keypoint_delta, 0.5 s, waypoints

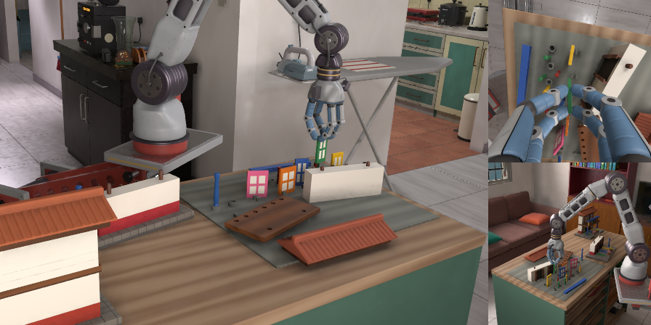R 231 456 1524, 0 100 0, 71 0 -71, 2, tips 18 -9 146, 18 9 147, -18 9 146, -18 -9 146. Base. Camera 603, 2 34 94, 100 -5 0

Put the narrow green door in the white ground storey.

R421455453503501497496501503t500509496i500486494m500487494r500513494 B500500500
